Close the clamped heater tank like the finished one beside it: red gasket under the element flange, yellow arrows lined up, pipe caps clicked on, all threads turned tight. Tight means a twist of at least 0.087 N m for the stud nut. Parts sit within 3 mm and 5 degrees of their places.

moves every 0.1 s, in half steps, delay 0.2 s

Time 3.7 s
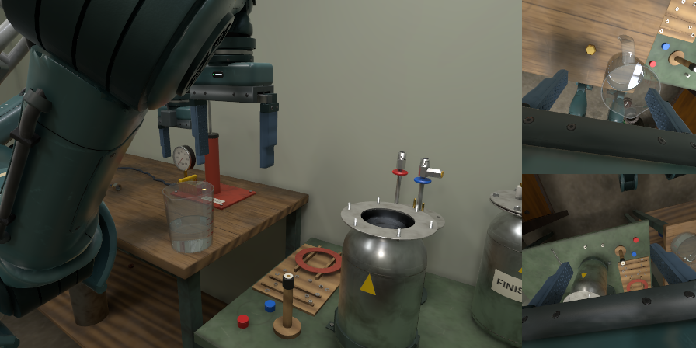C517 R487531368500600500419500559110e483493295 L453554454501600500581499441110e378512458

hold
R500496500 L500496500
R500486500e500486500 L500486500e500486500
R500472500e500472500 L500472500e500472500
R500462500e500462500 L500460500e500462500
R500452500e498458501 L500452500e500456498
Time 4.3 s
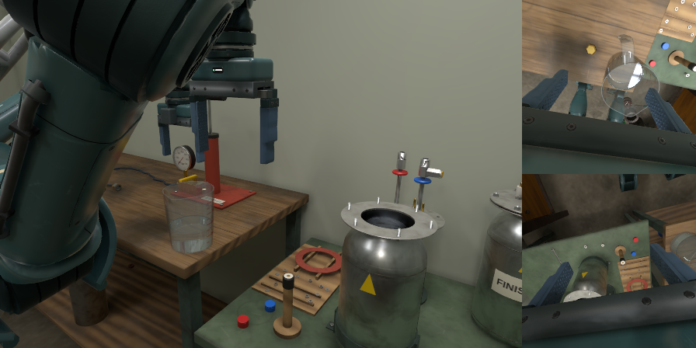C517 R488529368499600500419500559110e483492295 L453552454501600499581499441110e378511458

R500452500e498456501 L500452500e500456498
R500458500e500458500 L500458500e500458500
R500458500e500458500 L500458500e500458500
R500458500e500458500 L500458500e500458500
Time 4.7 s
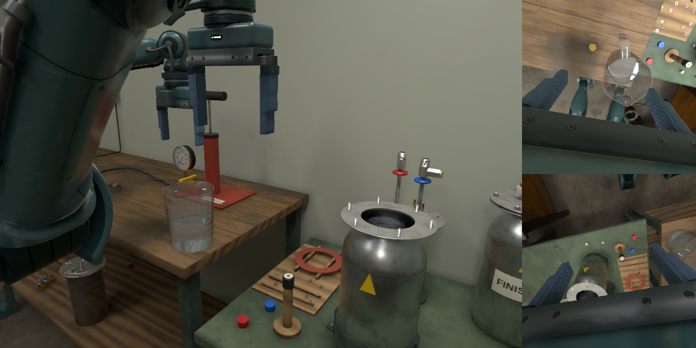C517 R487519368500600500419500559110e482483295 L453542454501600500581499441110e378502457

R500458500e500458500 L500458500e500460500
R500460500e500460500 L500460500e500460500
R500462500e500460500 L500462500e500460500
R500460500e500460500 L500460500e500460500
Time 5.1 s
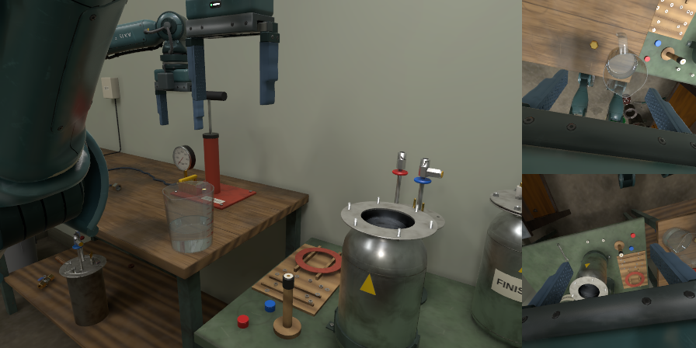C517 R488510368500600500419500559110e482474295 L453532454501600500581499441110e378493457

R500460500e500460500 L500460500e500460500
R500462500e500460500 L500462500e500460500
R500462500e502460500 L500464500e500460502
R500468500e502462499 L500468500e499462504
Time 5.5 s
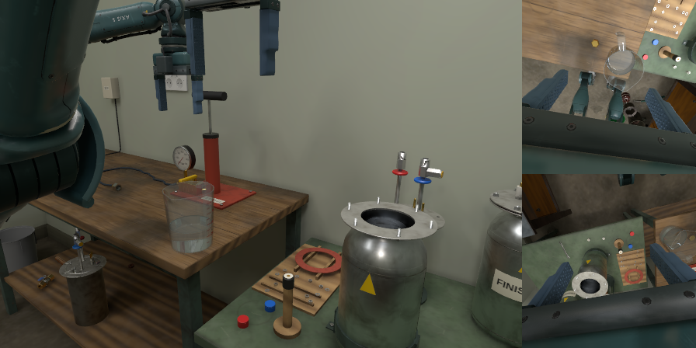C517 R488501368500600500419500559110e482465295 L453524454501600500581499441110e378484457

R500480500e502472499 L500480500e499472504
hold
hold
hold
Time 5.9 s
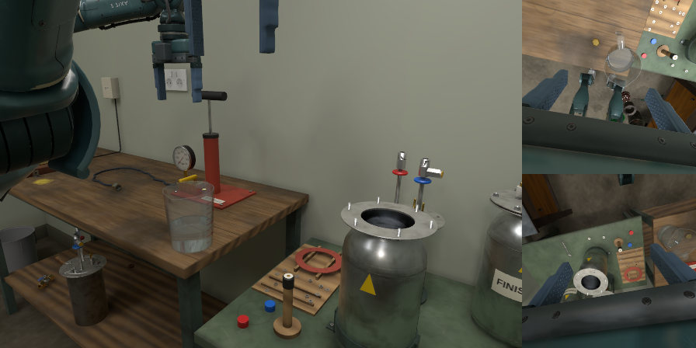C517 R487495368500600500419500559110e483457295 L453518454501600500581499441110e378476458

hold
hold
L500498500
R502500499500502500500
R505500495502508500500
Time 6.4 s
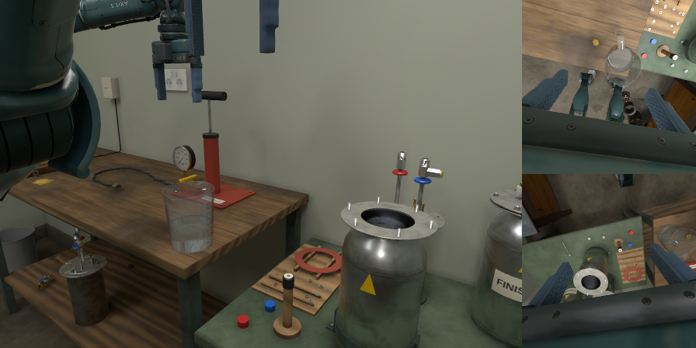C517 R488495368500600500419500559110e483457295 L453518454501600500581499441110e378476458

R513502491504516501500
R517506488506524500500
R523508483508530502500
R526508480512536503500
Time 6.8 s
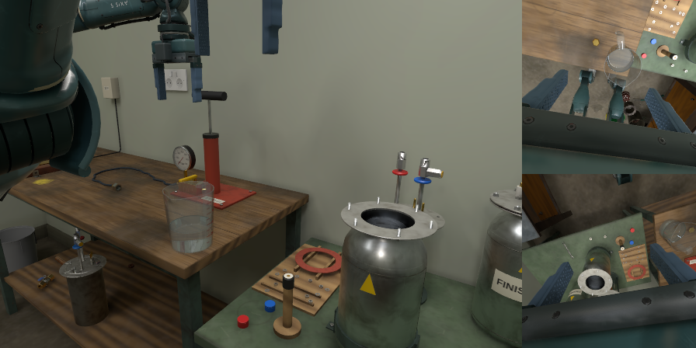C517 R490496367499600502424498565110e483458294 L453518454501600500581499441110e377476458

R530512479514544503500
R531518477513548507500
R532524477512552509500
R532528479514556512500e509550463
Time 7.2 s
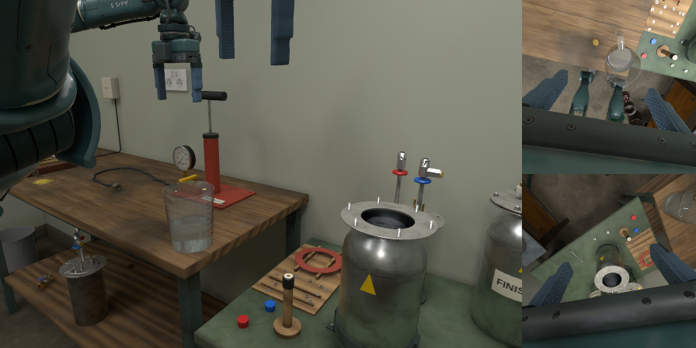C517 R495498362499599511447490584110e483464286 L453518454501600500581499441110e377476458

R531534483515558514500e515558467
R530538489514560518500e516562469
R525542498514560520500e518564476
R519546507513560522500e523570483
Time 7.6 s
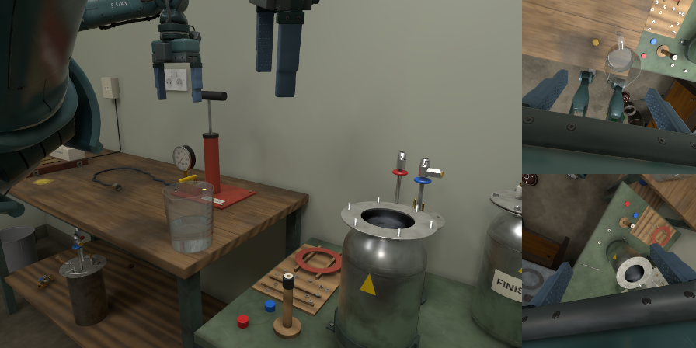C517 R503505358496597523489477597110e485475278 L453518454501600499581499441110e377476458

R515550516512558526500e527574490
R510550527512556528500e531572501
R501548539507552529500e536568513
R492546549505550530500e538562522
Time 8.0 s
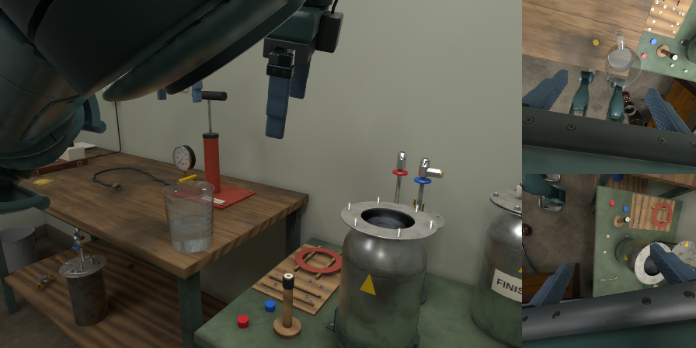C517 R507515360491593535536470588110e490490274 L453518454501600499581499441110e377476458

R486542556505548530500e538556530
R478536563501544527500e542550539
R471530567500542525500e542538548
R466524570499538522500e538528553
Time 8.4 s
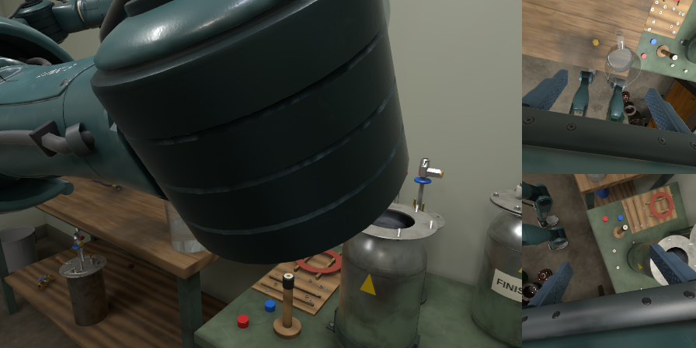C517 R505525371485589543571479567110e498504279 L453518454501600500581499441110e377476458

R462518569497536520500e537516557 Le498498500
R459516566496534517500e532506562
R455512565494536515500e532494564 Le500500500
R454510559493532511500e526486562
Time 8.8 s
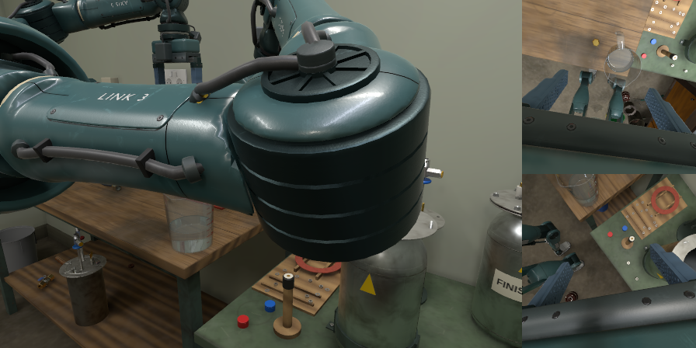C517 R498530386484587546589493545110e507511290 L453518454501600500581499441110e377476458

R461506550494530507500e519476554
R463506542495528505500e516472551
R466504537495528503500e513470549
R472506530498526501500e506466543
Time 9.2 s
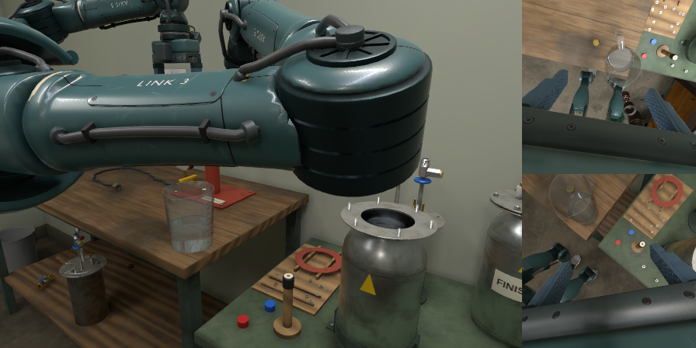C517 R489532398488589545597502522110e513508304 L453518454501600500581499441110e377476458

R477504525498524500500e504466534
R481504520498522500500e500464531
R484504516499520498500e500466527
R488502514499518498500e499470522
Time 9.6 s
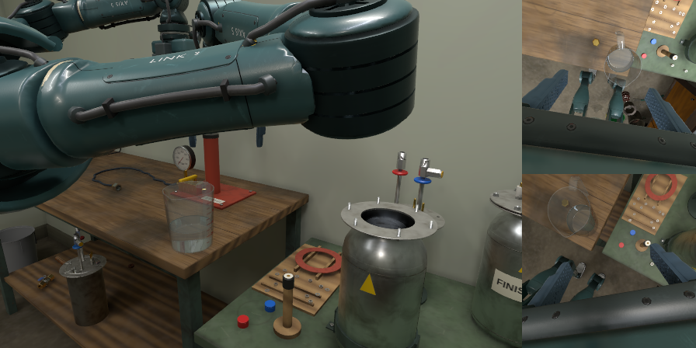C517 R483533405496590544600502503110e515501313 L453518454501600500581499441110e377476458

R492502508500514498500e495476519
R495502505500512498500e497482512
R497502503500508498500
R499500504500504498500
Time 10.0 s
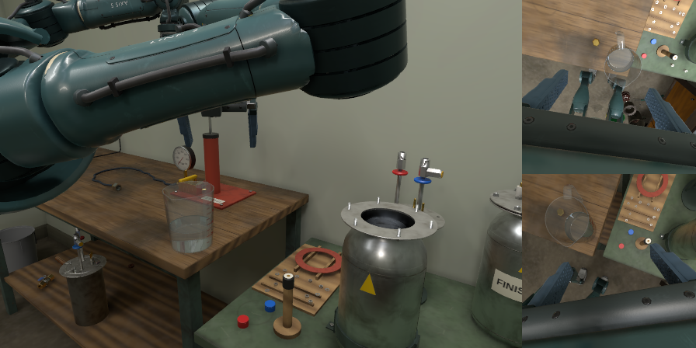C517 R480534407504590543600501490110e514494318 L453518454501600500581499441110e377476458

R500500502500502500500
hold
hold
B501501502
B505504513
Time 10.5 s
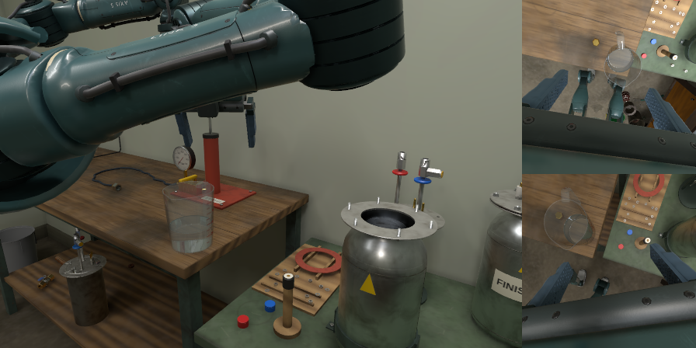C517 R480534408505590543599500487110e514493320 L453518454501600500581499441110e377476458

B511510529
B517517546
B521522557
B522523562
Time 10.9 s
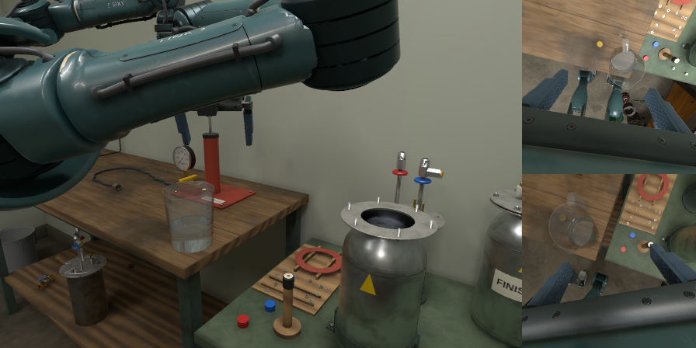C517 R478534414503590544600500491110e515493328 L448518458501600500583499444110e373476460

B521522560
B518519553
B514514539
B508508521
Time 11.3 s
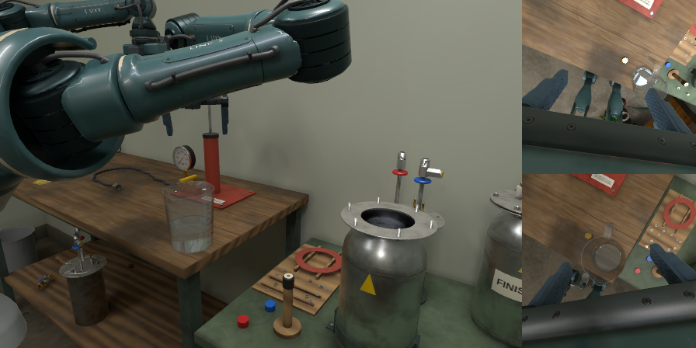C517 R462534443496590543600500509110e515493364 L425518482501600500592499460110e351476469

hold
hold
hold
hold
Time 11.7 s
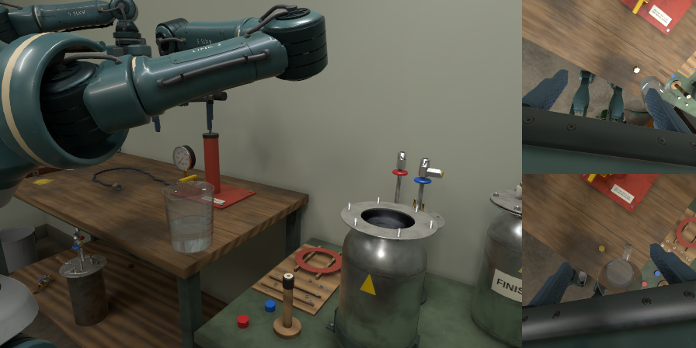C517 R453534455493590543599500517110e512493380 L414518490501600500595499467110e341476472

hold
hold
hold
R508492500502508500500
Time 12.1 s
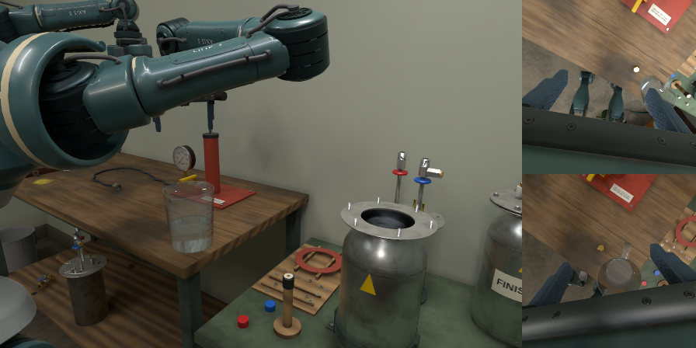C517 R454534454493590543599500517110e512493379 L414518490501600500594499467110e341476472

R522490503502516500500
R546504505504526501500
R568524507506532500494
R581542506506534500500
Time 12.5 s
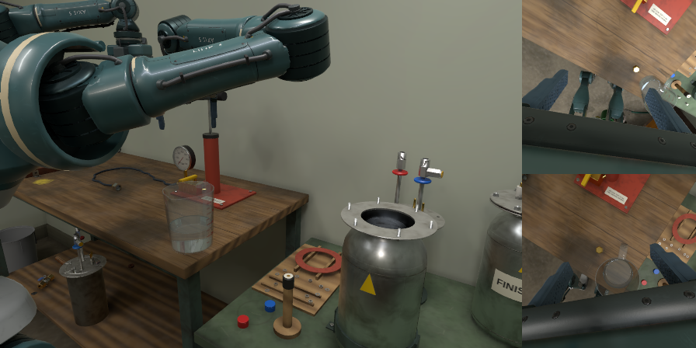C517 R457533455496589545600500509110e512493378 L414518490501600500594499467110e341476472

R585554505504534499487
R588562503504536499500
R588564503504536499489
R584564502504536499500
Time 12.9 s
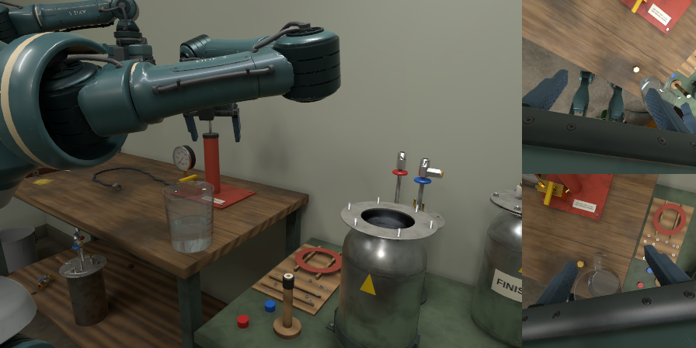C517 R475543456508588547598500483094e515500371 L414518490501600500594499467110e341476472

R581564499502536499491e500516485
R577564499502536499500
R576564500502536499491
R572568499500536498500
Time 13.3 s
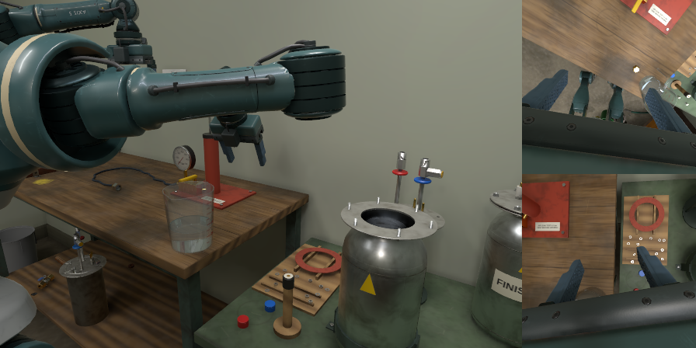C517 R493557456522586545590500456076e516505365 L414518490501600500594499467110e341476472

R570568501500536498491
R569568503502536499500
R569570503502536499492
R569572505500536498500
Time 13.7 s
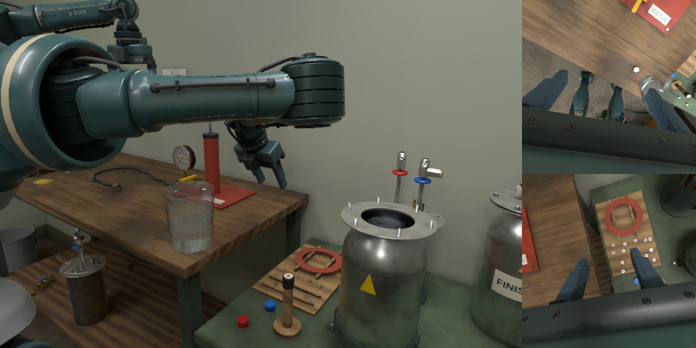C517 R509572456534586538574500433058e516509366 L414518490501600500594499467110e341476472

R566574506501536496494e497510545
R564576510503534497500
R563576512503534497500
R559580511500536498500
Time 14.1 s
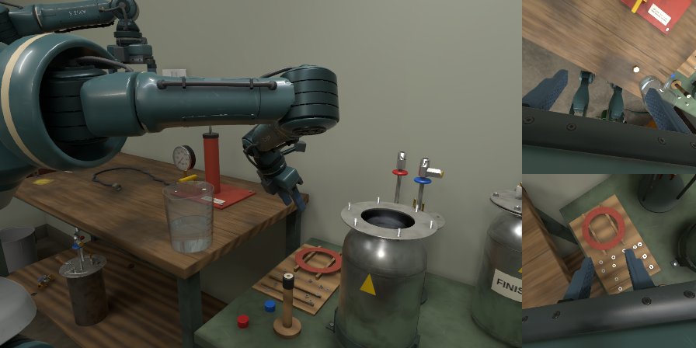C517 R524588458545585528553500415044e516512374 L414518490501600500594499467110e341476472

R555582512500536498500
R549584512501536496500
R542584513501536496500e469550575
R532584512501534496500e462552571
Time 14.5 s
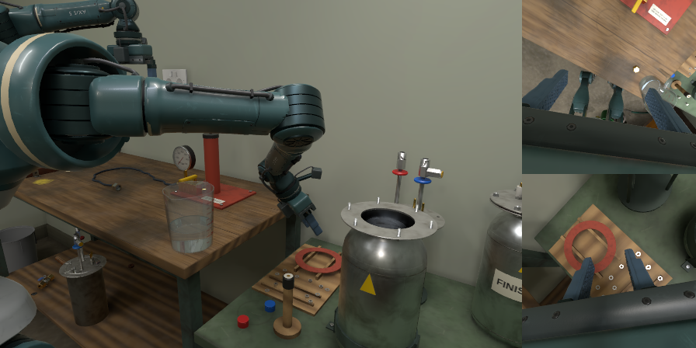C517 R537606460552584515528500404044e513519386 L414518490501600500594499467110e341476472

R522580510501530496500e457560566
R511566505501524496500e460552546
R503544503502518499500e469538532
R500522502
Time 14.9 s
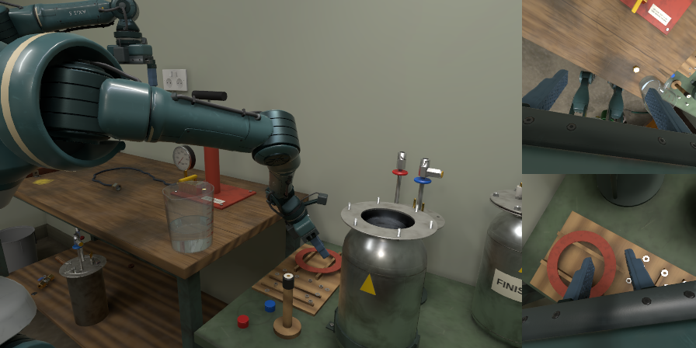C517 R544624462557582502504499400044e505531401 L414518490501600500594499467110e341476472

R498506501500502500500
R500500500
hold
hold
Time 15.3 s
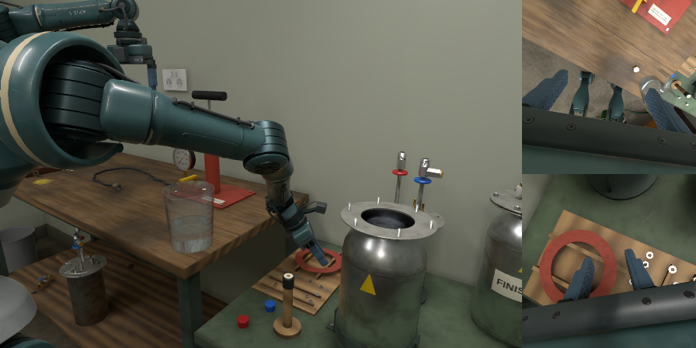C517 R544628462557582499498500400044e501536406 L414518490501600500594499467110e341476472

hold
R503512503500500500496
R509526506500500500494
R507532506
R505528505
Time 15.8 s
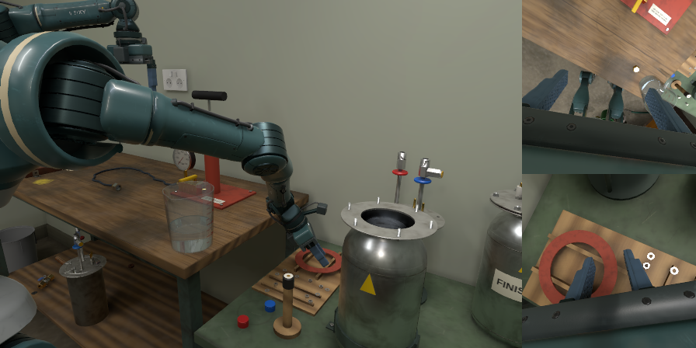C517 R545630462557582499498500400038e500537406 L414518490501600500594499467110e341476472

R501524502
R500520502
R500512500
hold
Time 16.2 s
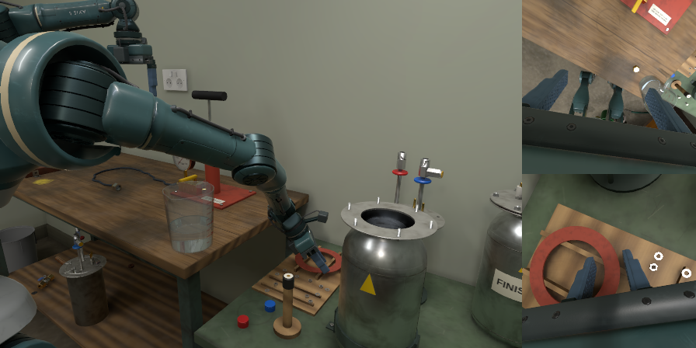C517 R545636463557582499498500400038e495543409 L414518490501600500594499467110e341476472

hold
R500500498500498500461
hold
R500500500
hold
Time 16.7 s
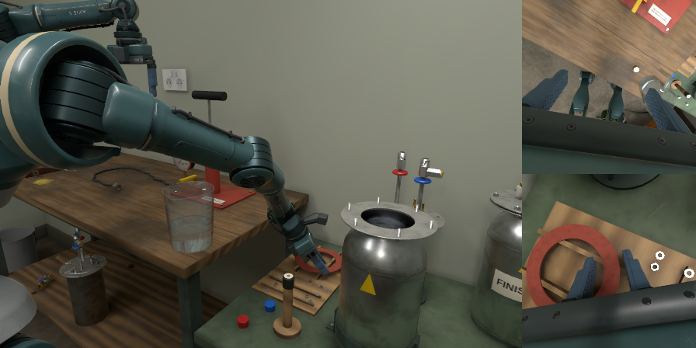C517 R545637463557582499498500400038e494544410 L414518490501600500594499467110e341476472

hold
hold
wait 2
R500482500500502500500
R500462500
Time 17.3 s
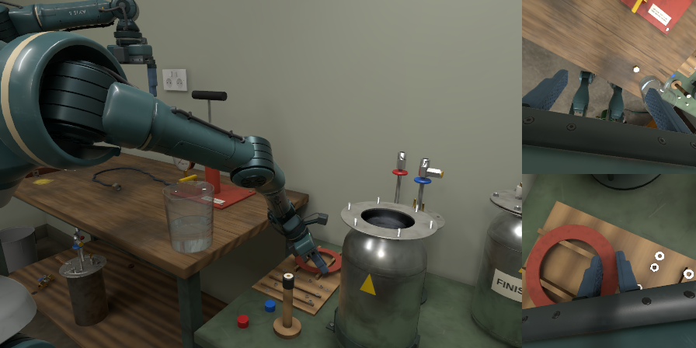C517 R545637463557582499499500400020e494544409 L414518490501600500594499467110e341476472

R499436496500506500500
R496420491500508500500
R494406484500508500500
R494400476500508500500
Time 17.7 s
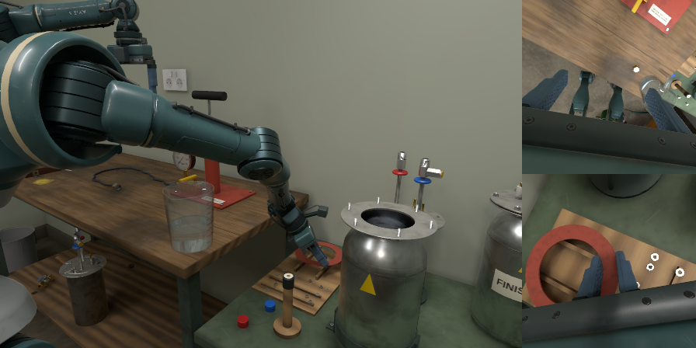C517 R545629463557582498497500400020e499538407 L414518490501600500594499467110e341476472

R493400469500508500500e537432450
R495402464498508500500
R494402457498508500500
R495404455500506500500
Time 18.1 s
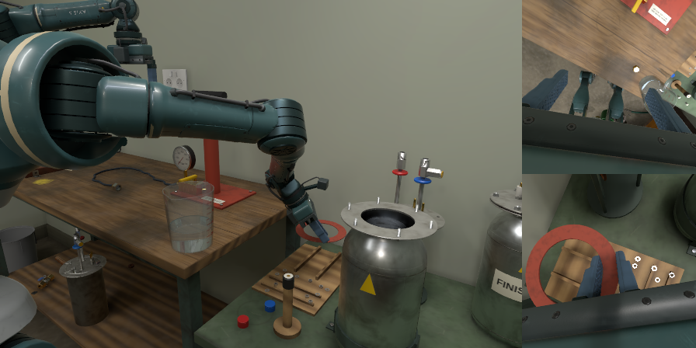C517 R544608458557582496492501400020e508523397 L414518490501600500594499467110e341476472

R498406452500504500500
R503408447500504502500
R508410444500506502500
R513412441498506500500
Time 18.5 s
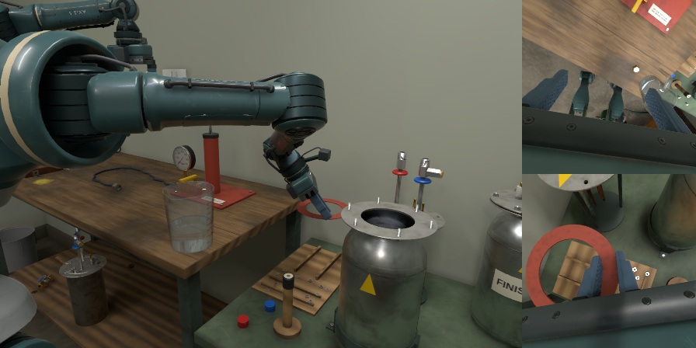C517 R542587449557582493488500401020e514513383 L414518490501600500594499467110e341476472

R520418437498504500500
R527424433500506500500
R533434426500508500500
R537444418498510500500
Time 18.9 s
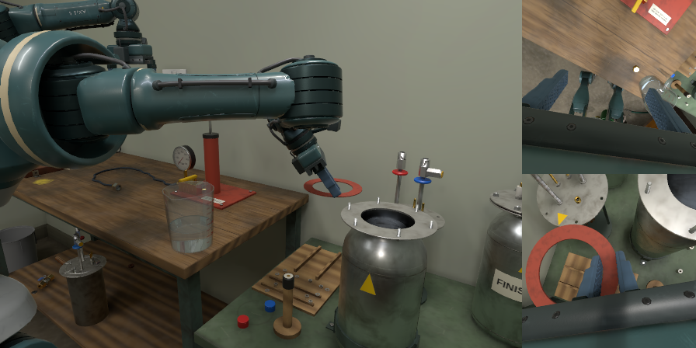C517 R545568436557582491485500401020e516509367 L414518490501600500594499467110e341476472

R533458409498516500500
R527472402500520500500
R515486397500524498500
R506496394500526498500e474528430
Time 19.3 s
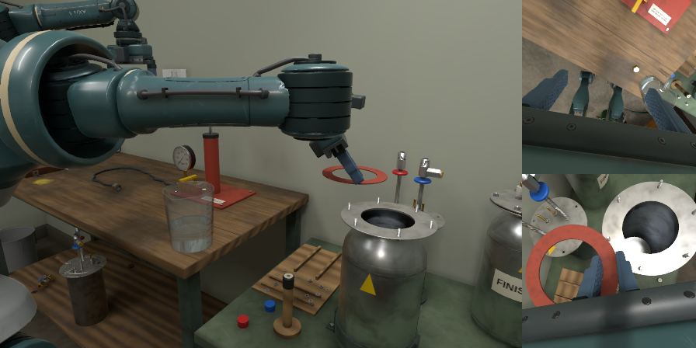C517 R552555418555582487477500403020e514510351 L414518490501600500594499467110e341476472

R499506397500528500500e473532435
R495516406500528502500e473530444
R492522432500522500500
R493526461500514500500
